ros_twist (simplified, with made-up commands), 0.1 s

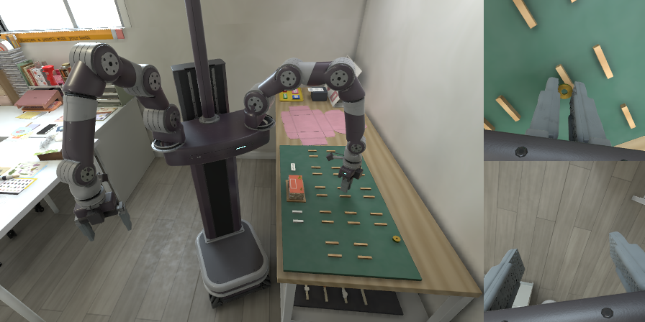R 341 -410 1034, 0 0 -100, 0 100 0, 94. L 314 480 868, 1 1 -100, -43 90 0, 16. Base. Camera 931 -165 1621, -77 23 -59, 33 94 -5

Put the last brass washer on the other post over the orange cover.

right_twist: {linear: {x: 0.000, y: 0.000, z: 0.000}, angular: {x: 0.00, y: 0.00, z: 0.00}}
right_gripper: {position: 0.094}
left_twist: {linear: {x: -0.069, y: -0.207, z: 0.054}, angular: {x: 0.03, y: -0.01, z: -1.02}}
left_gripper: {position: 0.010}
cmd_vel: {linear: {x: 0.000, y: 0.000}, angular: {z: 0.00}}
